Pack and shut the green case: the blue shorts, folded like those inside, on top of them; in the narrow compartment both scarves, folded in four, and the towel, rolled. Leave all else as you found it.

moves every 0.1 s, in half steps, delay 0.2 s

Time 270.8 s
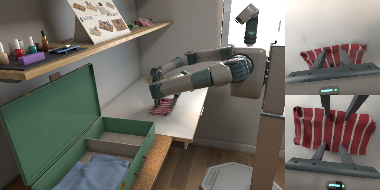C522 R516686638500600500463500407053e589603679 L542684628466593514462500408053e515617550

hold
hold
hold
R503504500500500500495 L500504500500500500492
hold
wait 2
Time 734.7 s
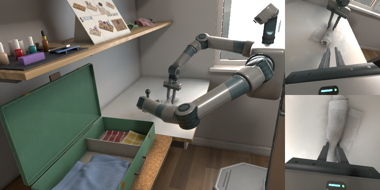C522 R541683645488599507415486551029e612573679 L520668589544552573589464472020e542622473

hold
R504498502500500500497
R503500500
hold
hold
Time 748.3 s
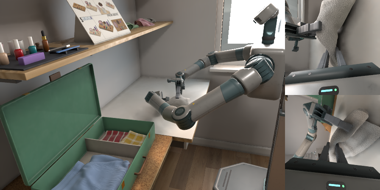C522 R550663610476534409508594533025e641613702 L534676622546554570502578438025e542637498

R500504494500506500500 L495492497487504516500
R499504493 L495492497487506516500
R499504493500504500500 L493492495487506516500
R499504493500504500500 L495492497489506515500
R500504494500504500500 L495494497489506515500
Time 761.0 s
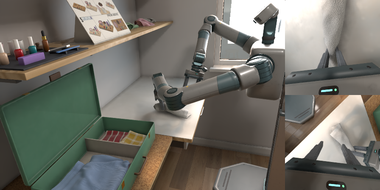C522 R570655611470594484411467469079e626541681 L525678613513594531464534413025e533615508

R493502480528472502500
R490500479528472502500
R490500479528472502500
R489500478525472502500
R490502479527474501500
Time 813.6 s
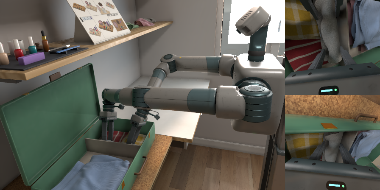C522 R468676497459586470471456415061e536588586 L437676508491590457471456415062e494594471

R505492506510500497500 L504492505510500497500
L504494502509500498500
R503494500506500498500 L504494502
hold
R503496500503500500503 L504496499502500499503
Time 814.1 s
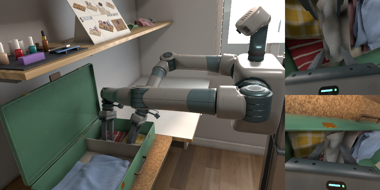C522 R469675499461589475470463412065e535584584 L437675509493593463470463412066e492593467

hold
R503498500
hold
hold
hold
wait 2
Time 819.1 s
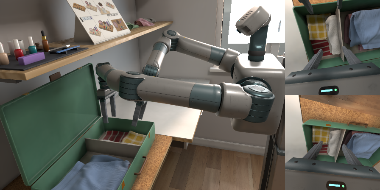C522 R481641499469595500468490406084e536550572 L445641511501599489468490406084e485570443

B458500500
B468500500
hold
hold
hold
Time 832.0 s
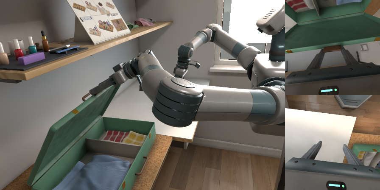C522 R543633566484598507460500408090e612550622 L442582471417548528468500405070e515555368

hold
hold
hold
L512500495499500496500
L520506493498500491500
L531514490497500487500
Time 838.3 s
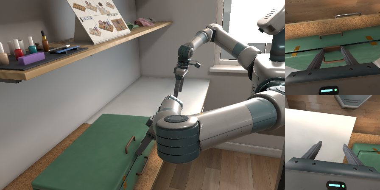C522 R544633566484598507460500408090e612550622 L485651456448584518468500405070e513577362

L500506500
L500504500
L500506500
L502508499
L502512499
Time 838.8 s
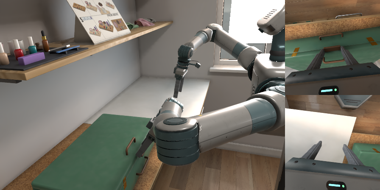C522 R544633566484598507460500408090e612550622 L485653456448584518468500405070e513578362

L502514499
L502518499
L500500500500500500500
hold
hold
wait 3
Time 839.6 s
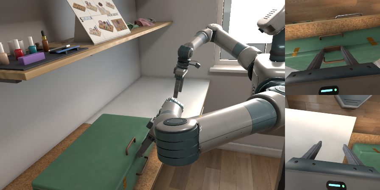C522 R544633566484598507460500408090e612551622 L485653456448584518468500405070e513579362

L502498499
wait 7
L502498499500500500526
hold
hold
hold
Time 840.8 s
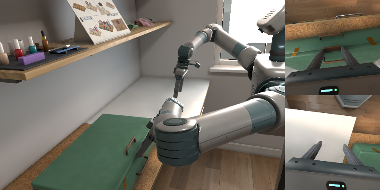C522 R544633566484598507460500408090e612550622 L485653456448583518468500405084e513579362

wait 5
L501500502499500498500
hold
hold
hold
L503498500
L506492500
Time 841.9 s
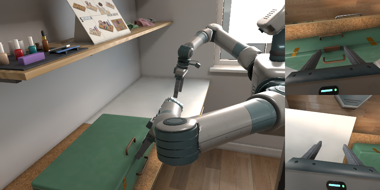C522 R544633566484598507460500408090e612550622 L485653456449584517468500405096e513579362

L511484498
L519470494501500502500
L525460489500500500500
L528448481499500493500
L528442474495500485503
L526440462493500480500
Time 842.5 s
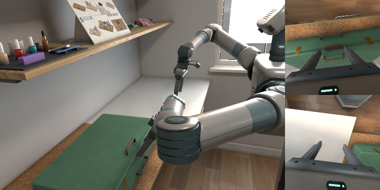C522 R544633566484598507460500408090e612550622 L488649456449584517468500405096e514577361

L521442453492500475500
L514446443492498475500
L509450440492498475500e533470461
L505454438492496478500e533472459
L503458436493496480500
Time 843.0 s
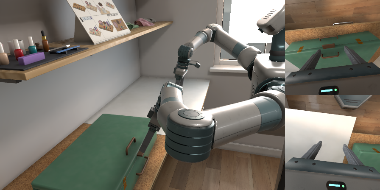C522 R544633566484598507460500408090e612550622 L492638447461591513468500405099e519570355

L501462433494494481500
L498464430496494483500
L496466425494492484500
L496470422494492484500
L496476422495492485500
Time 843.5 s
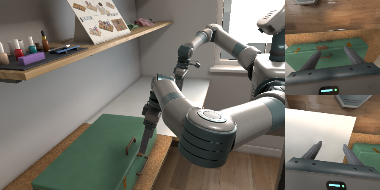C522 R544633566484598507460500408090e612551622 L492630434473596509471501404099e526566346

L497480429497494487500
L497486442497496490500
L498490454496496493500
L501494473
L501496486
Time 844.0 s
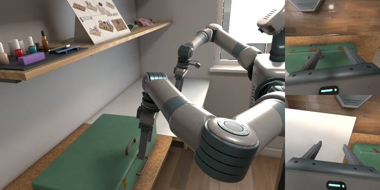C522 R544633566484598507460500408090e612551622 L491626420482598506475501403099e533568338

hold
hold
hold
hold
hold
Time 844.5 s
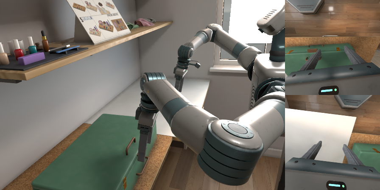C522 R544633566484598507460500408090e612551622 L490626418483598504476500403099e534569337

hold
hold
hold
hold
hold
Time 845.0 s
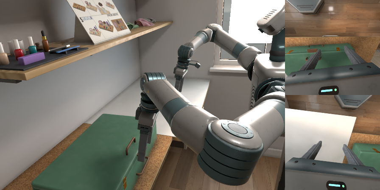C522 R544633566484598507460500408090e612551622 L490626418483598504476500403099e534569337

done
